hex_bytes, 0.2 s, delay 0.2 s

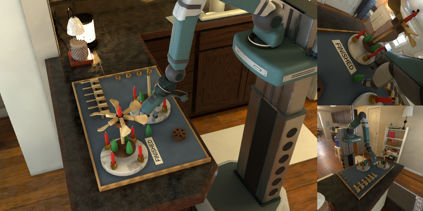R -53 1006 1092, -10 98 14, -83 0 -56, 15, tips 15 26 125, 16 68 126, 6 43 74. Base. Camera 2008, -1 65 76, 100 1 0

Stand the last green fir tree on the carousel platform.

8148038A3800800800D94800800800800800800800800800800800800
